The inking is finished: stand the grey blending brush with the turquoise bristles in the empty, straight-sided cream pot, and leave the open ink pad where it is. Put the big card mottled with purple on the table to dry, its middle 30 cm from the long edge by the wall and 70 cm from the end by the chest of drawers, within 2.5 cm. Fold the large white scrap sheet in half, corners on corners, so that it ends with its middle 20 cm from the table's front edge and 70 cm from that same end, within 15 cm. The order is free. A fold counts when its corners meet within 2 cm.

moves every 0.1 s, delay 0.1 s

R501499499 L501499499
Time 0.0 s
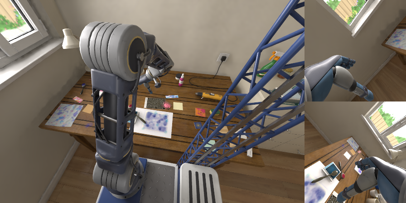C551 R485622366500600500401500517081t513490603i518589604m503590605r489590602e482532304 L365595276500600500599500483080t513510603i518411604m503411605r489410602e443526211

R501500499500501500500
R500502500500503500500t500501500i500499500m500499500r500499500
R498505500500507500500t500504501i500498501
R497507500500511500500t500508502i500496501m500497500
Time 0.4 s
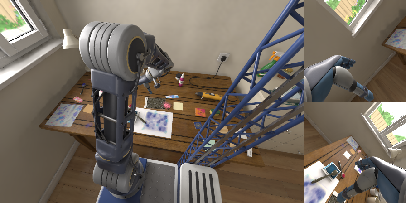C551 R485624366500600500402500522081t513491604i518588605m503589605r489589602e482532304 L365595276500600500599500483080t513510603i518411604m503411605r489410602e443526211

R496510500500514500500t500506502
R494511501500516500500t500502501r500499500
R494512502501518500500t500498499i500501500m500499500r500498500
R494513502501518500500i500501500m500499500r500499500
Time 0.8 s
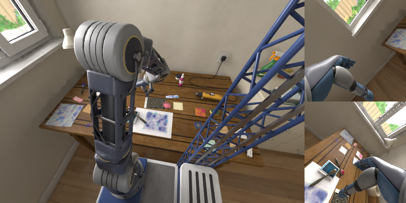C551 R482628367500600500409500542078t513496605i518585605m503587605r490588602e481531302 L365595276500600500599500483080t513510603i518411604m503411605r489410602e443526211

R494513501500518500500i500499500m500498500r500497500
R494513501500518500500t500499500i500499500m500499500r500499500
R494513501500518500500t500502501m500499500r500497500
R494513501501518500500t500513503i500494502m500496501r500497500
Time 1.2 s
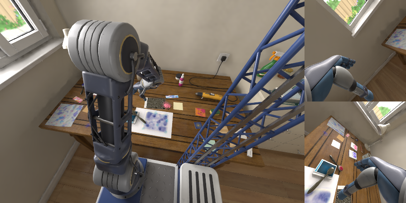C551 R480634368500600500424500565079t513494604i518584605m503585605r490586602e479530301 L365595276500600500599500483080t513510603i518411604m503411605r489410602e443526211

R494512501501518500500t500502500i500498500m500499500
R494512501500518500500t500509501i500493501m500496500r500497500
R494513501500518500500t500497499i500501499m500498500r500498500
R494513502501518500500t500498499i500504498m500497500r500498500
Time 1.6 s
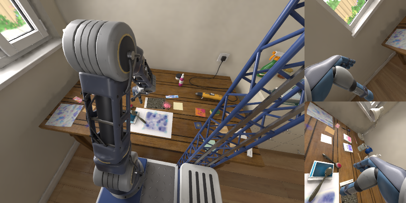C551 R477640368500600500445500584065t513502606i517577608m503582605r490582602e478530301 L365595276500600500599500483080t513510603i518411604m503411605r489410602e443526211

R494513502501518500500i500506498
R494513501500518500500t500500499i500505498m500498500r500498500
R494513501500518501500i500504498r500498500
R494513501500518501500t500502499i500503498m500498499r500497500
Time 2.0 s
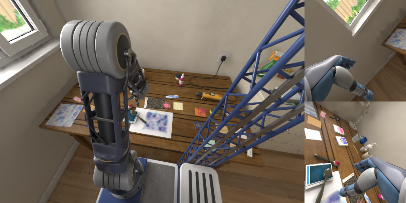C551 R473646369500600500470500595067t513500605i517579607m503580606r490580602e475531303 L365595276500600500599500483080t513510603i518411604m503411605r489410602e443526211

R494513501500519500500t500506501i500504499m500498500
R494513501500519500500t501519500i500496501m500494500r500498500e465508512
R495512502500518500500t500501500i500497498m500498500e460510512
R495512502501518500500t500504499i500503499m500498500r500499500e458512511
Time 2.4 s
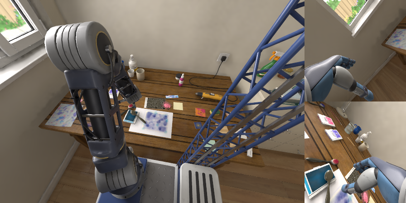C551 R470653370500600499498501600053t513511605i517577608m503575605r490577602e464533308 L365595276500600500599500483080t513510603i518411604m503411605r489410602e443526211

R494513502501519500500t500510498i500498499m500495499r500498500e453516509
R494513501500519499500t500496500i500501499m500499500r500497500e445521507
R494513501500518499500e443524504
R494513502500518500500t499492500i501497499m500500501r500497500e447527501
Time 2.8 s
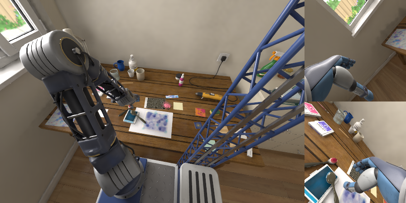C551 R468659370500600500526500597051t513511605i517576606m503573605r490575602e443540312 L365595276500600500599500483080t513510603i518411604m503411605r489410602e443526211

R494513502500518500500m500499500e453528500
R494514501501517500500t500499500i500501500e459527499
R495515501501515500500t500502500i499500500m500499500e467526501
R497517501500512500500t500507500i500497500m500498500e475524503
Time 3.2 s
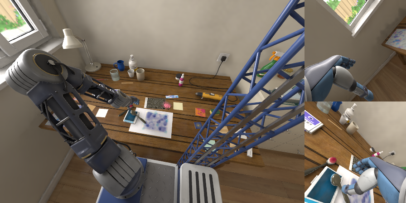C551 R465665371500600500550500587055t512506605i518575606m503572605r490573602e423552312 L365595276500600500599500483080t513510603i518411604m503411605r489410602e443526211

R498515500500508500500t500503500i500499500m500499500
R499512499500504500500t501509499i500495500m500497500
R500507500t500496500i500499500m500501500
hold
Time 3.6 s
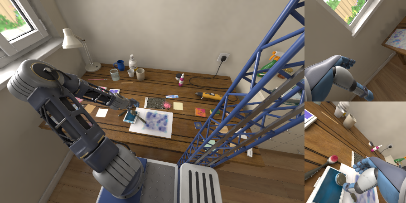C550 R464669376500600500560500580045t513513604i517571606m504570605r490573602e414559319 L364593282500600500598500482080t513510603i518411604m503411605r489410602e441524215

R501500499
hold
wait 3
R501498500
hold
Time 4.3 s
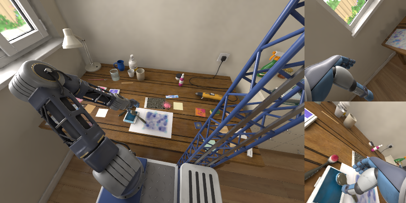C550 R464670376500600500560500580053t512507605i518571606m503572605r490573602e414559319 L364593282500600500598500482080t513510603i518411604m503411605r489410602e440524215

hold
R501500499
R501504499
R501509499500501500500e491513504
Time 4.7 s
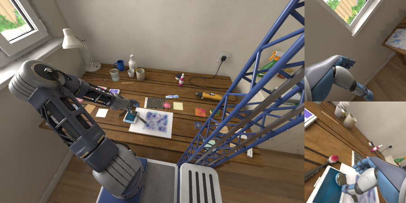C551 R464672372500600500559500581053t512507605i518571606m504572605r490573602e414562315 L365595276500600500599500483080t513510603i518411604m503411605r489410602e443526211

R501516499e486521506
R500520499e485527507
R501519500e486526506
R501515500e488523504
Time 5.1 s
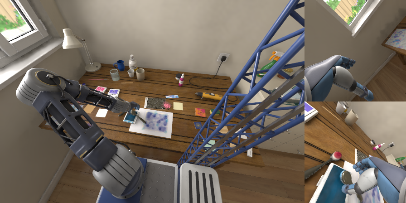C550 R464678376500600500561500580053t512507605i518571606m503572605r490573602e407570323 L364593282500600500598500482080t513510603i518411604m503411605r489410602e440524215

R501511499e491517502
R500507499e493512500
R500503500
hold
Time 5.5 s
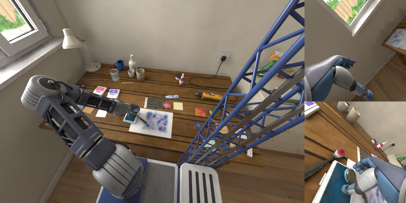C550 R464682376500600500561500580053t512507605i518571606m503572605r490573602e405575323 L364593282500600500598500482080t513510603i518411604m503411605r489410602e440524215

hold
Rt500504500i500496500m500495500r500495500
hold
Rt500504500i500496500m500495500r500495500
Rt500504500i500495500m500495500r500495500
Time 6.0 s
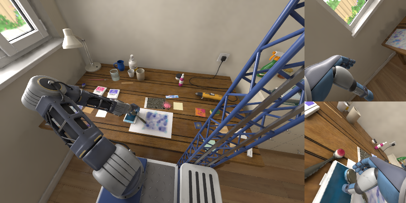C550 R464682376500600500561500580046t512510605i517568606m504568605r490569602e405576323 L364593282500600500598500482080t513510603i518411604m503411605r489410602e440524215

Rt500504500i500495500m500495500r500495500
Rt500504500i500495500m500495500r500495500
Rt500504500i500494500m500495500r500495500
Rt500504500i500494500m500495500r500495500
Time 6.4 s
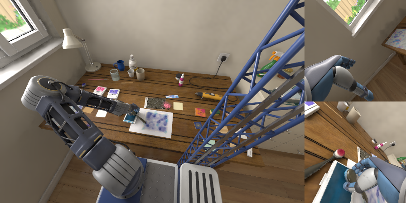C550 R464682376500600500561500580036t513514605i517562606m504562605r490563602e405576323 L364593282500600500598500482080t513510603i518411604m503411605r489410602e440524215

Rt500505500i500494500m500495500r500495500
Rt500505500i500494500m500495500r500495500
Rt500500499i500499500m500495500r500495500
Rt500505499i500496499m500499499r500494500
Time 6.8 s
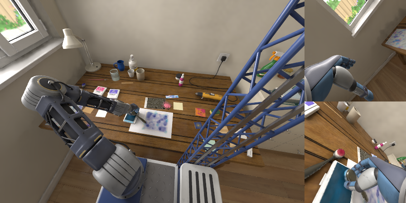C550 R464682376500600500561500580028t513517605i518558606m504557606r490557602e405576323 L364593282500600500598500482080t513510603i518411604m503411605r489410602e440524215

Rt501511498i500494498m500499499
Rt501517497i500492498m500498499
R501498499i500491498m500497499
R501493499t501516496i499490497m500495498r500499500
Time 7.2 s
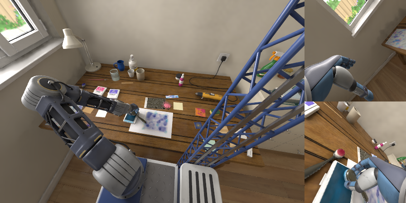C550 R464682376500600500561500580027t512518604i518557606m504557605r490551602e405576323 L364593282500600500598500482080t513510603i518411604m503411605r489410602e440524215

R501486500e499492493
R500478500e500485488
R500471500e504477485
R501469499e509472485
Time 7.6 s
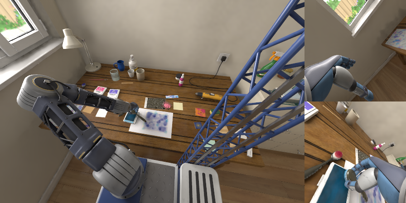C550 R464677376500600500560500580026t512519604i517557606m503557605r490551602e405572320 L364593282500600500598500482080t513510603i518411604m503411605r489410602e440524215

R502470499e514469487
R501475500
R501482500
R501491499
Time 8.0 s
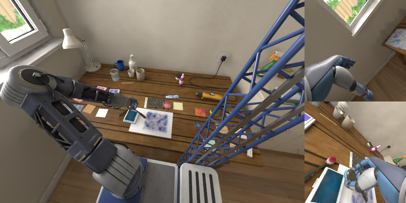C551 R464665372500600500559500580026t512519604i517557606m503557605r490550602e412559309 L365595276500600500599500483080t513510603i518411604m503411605r489410602e443526211

hold
hold
R501497505501501501500
R501493511502501502500
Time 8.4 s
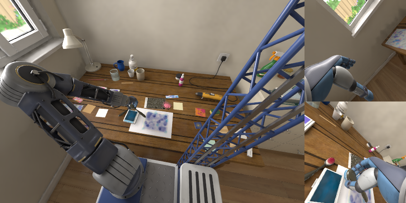C550 R464662376500600500561500580026t512519604i517557606m503557605r490550602e411556313 L364593282500600500598500482080t513510603i518411604m503411605r489410602e440524215

R502489519504501504500
R502485527506502506500
R503481535508502507500
R503478541509503509500
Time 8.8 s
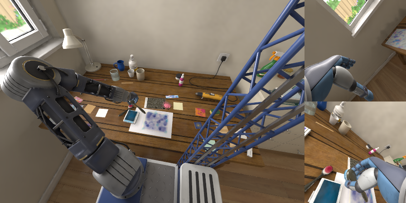C550 R464658384495600506562499578026t512519604i517557606m503557605r490550602e417553316 L364593282500600500598500482080t513510603i518411604m503411605r489410602e440524215

R503477543509503509500
R504477544510503509500e528491514
R503477544510503509500e528493515
R503477543509503509500e526496514
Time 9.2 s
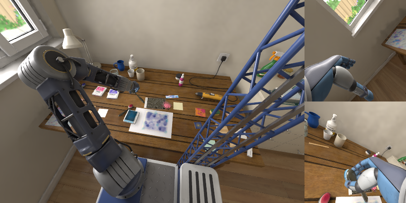C551 R465650399482596520565496576026t512519604i517557606m503557605r490550602e430551317 L365595276500600500599500483080t513510603i518411604m503411605r489410602e443526211

R503477543509503510500
R503478544510503510500
R504480544510503509500
R503485545510503509500
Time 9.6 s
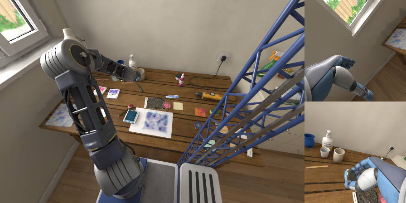C551 R465640420470589534569496572026t512519604i517557606m503557605r490550602e441550324 L365595276500600500599500483080t513510603i518411604m503411605r489410602e443526211

R503489546511504510500
R503492547511504510500e512522525
R503495548510503510500e515525526
R504497549511503510500e512531527
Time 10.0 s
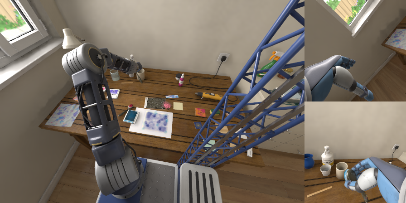C551 R466635441460578549574495567026t512519604i517557606m503557605r490550602e447557334 L365595276500600500599500483080t513510603i518411604m503411605r489410602e443526211

R503499549511504510500
R503499548511504511500
R503498548511503511500
R502499548511503510500
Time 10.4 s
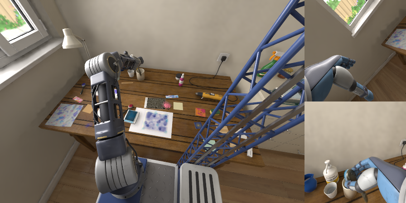C551 R467634466451560564578497562026t512518604i517557606m503557605r490550602e456576348 L365595276500600500599500483080t513510603i518411604m503411605r489410602e443526211

R502499543509503508500
R501500535508503507500
R502499524506502506500
R501499515504501504500
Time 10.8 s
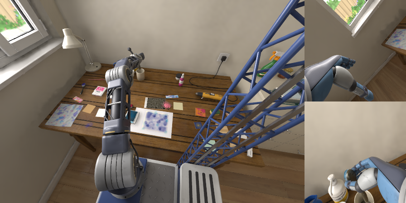C551 R467633482448546572581499559026t512518604i517557606m503557605r490550602e464591355 L365595276500600500599500483080t513510603i518411604m503411605r489410602e443526211

R503496507
hold
hold
R501500499
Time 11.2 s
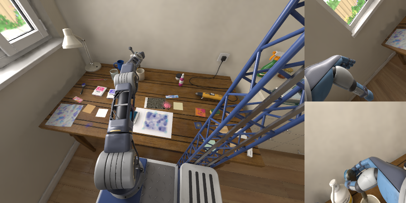C551 R467633486447542574582500558026t512518604i517557606m503557605r490550602e468599357 L365595276500600500599500483080t513510603i518411604m503411605r489410602e443526211

hold
hold
R501502499
R501506499499500499500
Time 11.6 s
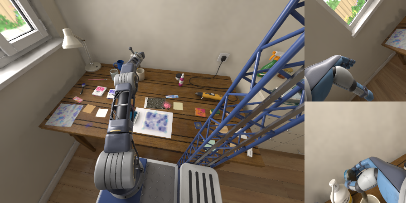C551 R467633487447542574581500558026t512518604i517557606m503557605r490550602e468599357 L365595276500600500599500483080t513510603i518411604m503411605r489410602e443526211

R501513498498500499500
R502519498498500499500
R502526498497500498500
R502531497497500497500
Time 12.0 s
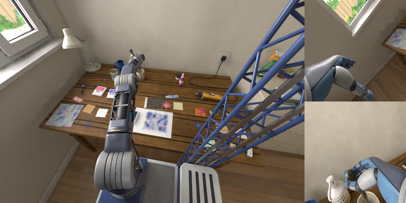C551 R467639486448544573581500558026t512518604i517557606m503557605r490550602e468602357 L365595276500600500599500483080t513510603i518411604m503411605r489410602e443526211

R502530497497500497500t502515497
R501528498497500498500
R503524499497500498500
R501520499497500498500
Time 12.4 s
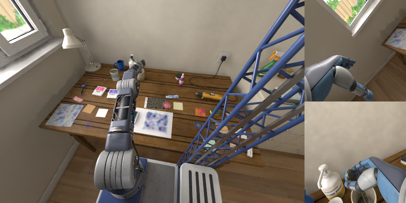C551 R468653485450550571581500558026t512518604i517557605m503556605r490550602e469611358 L365595276500600500599500483080t513510603i518411604m503411605r489410602e443526211

R501514499497500498500
R501509499498500498500
R503504499499500499500
R501502499499500500500t501511498i500492498m500496499
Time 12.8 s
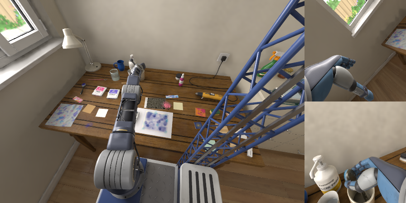C551 R468661485452555568581499558026t512518605i517557605m503556605r490550602e471620358 L365595276500600500599500483080t513510603i518411604m503411605r489410602e443526211

Rt500504500i500497500m500499500
Rt500499500i500501500m500501500r500501500
Rt500497500i500503500m500503500r500504500
Rt500495500i500505500m500505500r500506500
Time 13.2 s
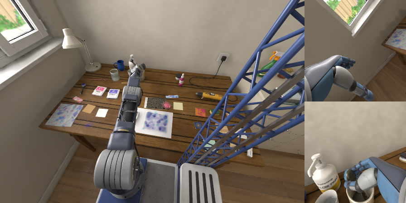C551 R468662485452555568581500558028t512517605i517558606m503557605r490551602e471622357 L365595276500600500599500483080t513510603i518411604m503411605r489410602e443526211

R501499499t501488499i500514499m500513500r500519500
Rt500492500i500511500
Rt500496500
hold
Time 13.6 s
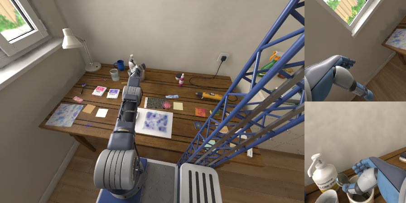C551 R468662485452555568581500558049t513508604i517569605m503568605r490567603e471622357 L365595276500600500599500483080t513510603i518411604m503411605r489410602e443526211

hold
hold
hold
R501497499 L501498499
R501493499e498497500 L501494499e500494500
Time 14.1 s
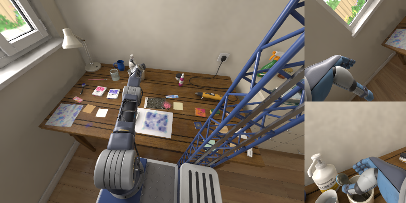C551 R468662485452555568581500558051t512507605i517571606m503571605r490571602e471622357 L365595276500600500599500483080t513510603i518411604m503411605r489410602e443526211

R500488499e498493500 L501488499e500488500
R500483499e499486500 L501483499e500483500
R502479499e500480500 L501479499e500481500
R501473499e500472501 L501475499e501479499
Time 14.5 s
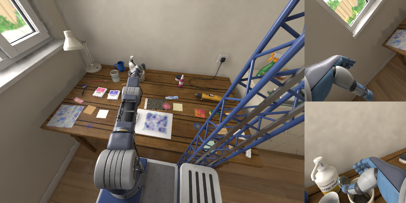C550 R470659492452556568582500558051t512507605i517571606m503571605r490571602e473620364 L367591284500600500599500483080t513510603i518411604m503411605r489410602e445522218

R501473499e501471501 L501474498e501479499
R501475499e501474500 L501475498e501479499
R501477499e500478500 L502477499e501479500
R501478499e499479500 L502478499e500479500
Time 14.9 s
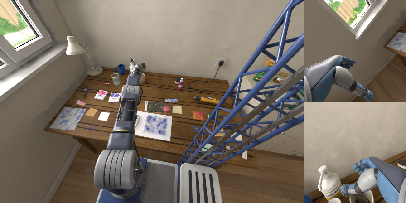C550 R469660488452555568582500557051t512507605i517571606m503571605r490571602e471619360 L364593280500600500598500482080t513510603i518411604m503411605r489410602e442524214

R501478499e500479500 L501479499e500479500
R501477499e500478500 L501479499e500479500
R501479499e500481500 L501479499e500479500
R500479499e500481500 L501479498e500479500
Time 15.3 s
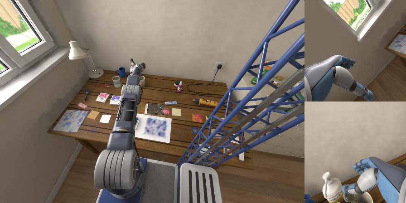C550 R472654488452555568582500557051t512507605i517571606m503571605r490571602e474614360 L368587280500600500598500483080t513510603i518411604m503411605r489410602e445520213

R501479499e500480500 L501479499e500479500
R501478499e500479500 L501479499e500479500
R501478499e500479500 L501478499e500479500
R502477499e500478500 L502477499e500479499
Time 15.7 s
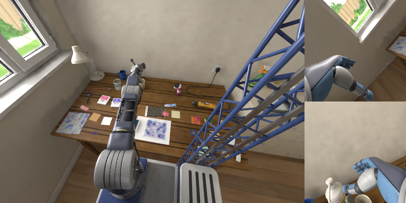C550 R470654488451555568581500559051t512507605i517571606m503571605r490571602e473613360 L368587279500600500599500484080t513510603i518411604m503411605r489410602e446518213

R501477499e500479500 L502478499e500479499
R501478499e500480500 L501479498e500479500
R501478499e500480500 L501479499e500479500
R501480499e500482500 L501480499e500479500
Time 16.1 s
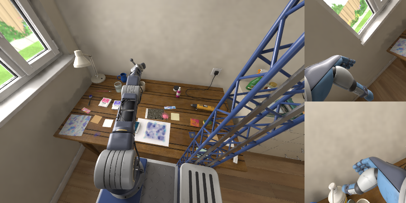C550 R470655488452555568581500558051t512507605i517571606m503571605r490571602e473616361 L367589279500600500599500483080t513510603i518411604m503411605r489410602e445521214

R501484499e500490499 L501484499e499480501
R501490499e500495499 L502490499e499486500
R501495499
L501498498
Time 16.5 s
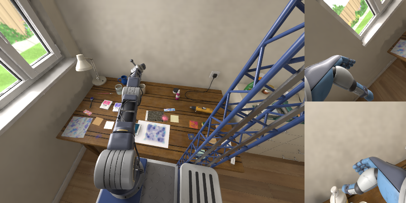C551 R471658487452556568582500558051t512507605i517571606m503571605r490571602e474619359 L368591279500600500599500483080t513510603i518411604m503411605r489410602e445521213

hold
hold
hold
R497501495499501500500t500501500i500501500
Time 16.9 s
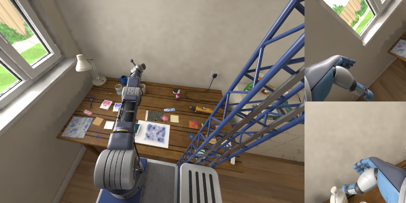C551 R471658487452555568582500558051t512507605i517571606m503571605r490571602e474619359 L368591278500600500599500483080t513510603i518411604m503411605r489410602e445522213

R499504488497502499500t501506500i500498500m500498500r500499500
R504506481496503499500t500502500
R506508477495504500500t501508499i500496499m500497499
R505509473494505500500t500501500i500498500m500498500r500498500
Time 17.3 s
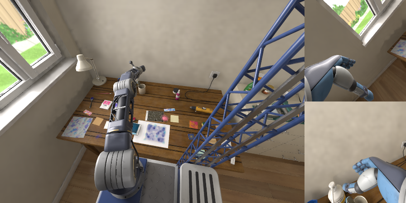C551 R471661482454559567583502555046t513511605i517570606m503569605r490570602e467607360 L368591279500600500599500483080t513510603i518411604m503411605r489410602e445522213

R506514464491507499500t500505500i500498500m500498500
R506517456489508499500t500499500m500500501r500497500e461477489
R505519453489509499500t500504500i500497500m500499500e465480488
R505522450488509499500t499500500i500499500r500497500
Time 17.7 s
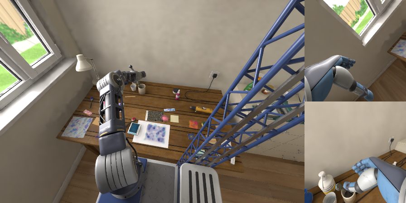C550 R470667467461568563588507547041t513514605i517567606m503568605r490568602e450595357 L366590279500600500599500484080t513510603i518411604m503411605r489410602e444521214

R505521451488509499500t500505499i500497499m500498499
R504522451488508498500t499500500i500497500m500496500r500497500
R503522452488508498500t500506499i500496500m500498500
R504521453488508499500t500500501m500496500r500497500
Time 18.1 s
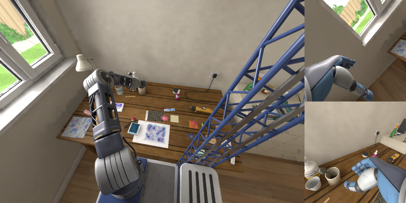C551 R475679442472580553595513530034t512517604i517563605m503564605r490564602e440587350 L368591278500600500599500483080t513510603i518411604m503411605r489410602e445522213

R505521453488509499500t501505500i500497500m500499500
R504521452488509499500t501512498i500493499m500496500r500497500
R504521453488508499500t500503499i500498500m500499500
R505521453488508499500t500506498i500495499m500497499r500497500e500495498
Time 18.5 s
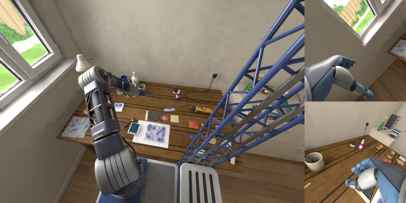C550 R475687424479588543597515517022t513525604i517558605m503562605r490561602e438582350 L366590279500600500599500484080t513510603i518411604m503411605r489410602e444521214

R505521453489508499500t499494501i500501500m500497500e500497499
R504521453489508499500m500498500r500497500e503498501
R506520454488509499500t500502500i500499500e505500502
R506521453488509499500t500501501i500498501m500496501r500497500e505503503 L501499499
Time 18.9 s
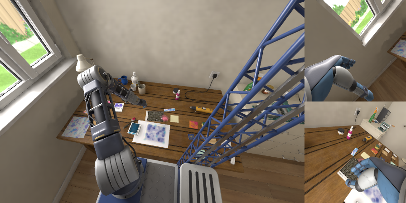C550 R478699401486595528599515499023t512522604i517557605m503559605r490558602e438582350 L366591280500600500599500483080t513510603i518411604m503411605r489410602e443522214

R505522453488508499500t501510498i500496499m500497499e506505504
R505521454489508499500t500500501i500497500m500496500r500497500
R505521455489508499500t500505499i500497500m500499500
R505522457489508499500t501510497i500494499m500497500r500498500
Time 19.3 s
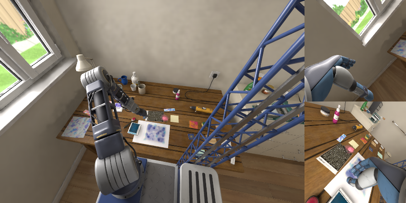C550 R479706383490598515598512487015t513527604i517554605m503555605r490555602e440582351 L366590279500600500599500484080t513510603i518411604m503411605r489410602e444521214

R504524462491507499500t500502500i500499500m500499500
R502526471493505500500t500505498i500497499m500497499
R501529481495503500500t499495501i500501500m500500501
R500530489498502500500t499494502i500502501m500499501
